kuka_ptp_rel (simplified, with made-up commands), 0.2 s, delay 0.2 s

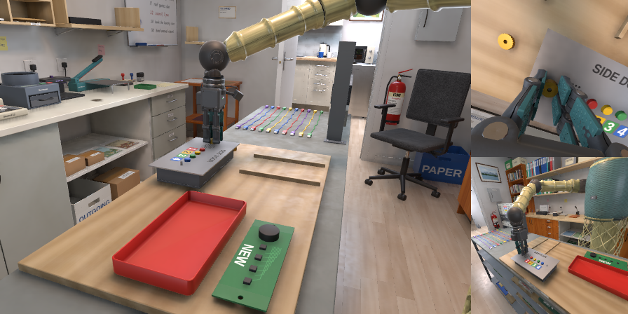R joints 93 20 64 75 100 67 -153, 871 -37 87, 0 0 -100, -43 90 0, 21. Torso joints 742. Camera 235 671 367, 57 -74 -34, -78 -62 3

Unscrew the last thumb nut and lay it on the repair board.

PTP_REL {A1 0.05, A2 0.08, A3 0.02, A4 0.02, A5 0.04, A6 0.04, A7 -0.08}
GRIP(37.9)
